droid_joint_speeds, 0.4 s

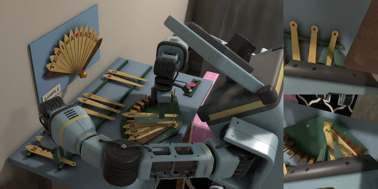R joints 140 11 -87 108 -76 91 -108, 406 20 869, 0 0 -100, -43 90 0, 18. L joints 136 42 -98 67 98 -91 24, 645 353 824, 0 -1 -100, 0 100 -1, 20. Torso joints 249. Base. Camera 45 1042 1700, 33 -75 -57, -91 -42 3

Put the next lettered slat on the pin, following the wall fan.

[-0.10, 0.00, -0.08, 0.05, -0.12, -0.07, 0.03, 0.89, 0.00, 0.00, 0.00, 0.00, 0.00, 0.00, 0.00, 0.90, 0.000, 0.000, 0.000, 0.000]
